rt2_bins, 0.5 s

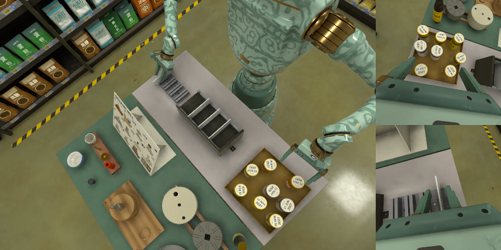R 462 -321 71, 64 0 -77, 0 -100 0, 36. L 359 488 237, 60 4 -80, 8 -100 1, 110. Base. Camera 656 395 1173, -11 -33 -94, -76 64 -13

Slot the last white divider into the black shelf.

0 134 128 115 128 128 128 171 128 128 128 128 128 128 0 128 128 128
